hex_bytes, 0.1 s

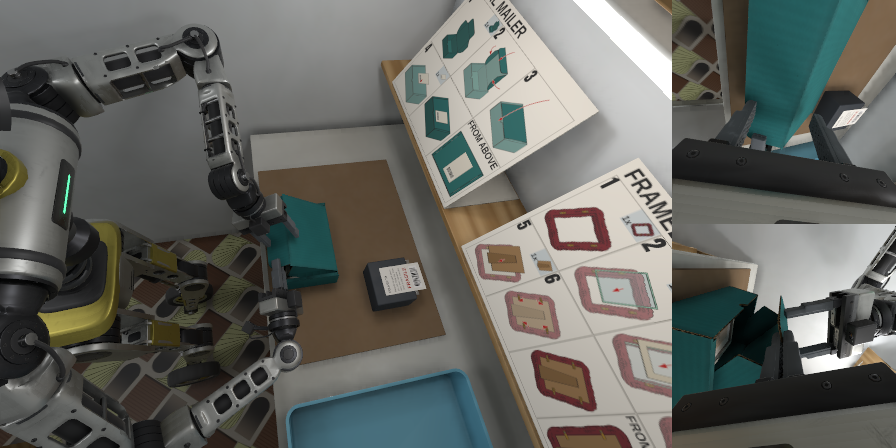R -72 720 268, -19 -1 98, -50 -86 -10, 2. L -68 696 333, 44 89 -13, 89 -42 17, 68. Base. Camera 865, 9 88 47, 100 -10 0

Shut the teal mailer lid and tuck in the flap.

800800800800800800DB4800800800800800800613800800800
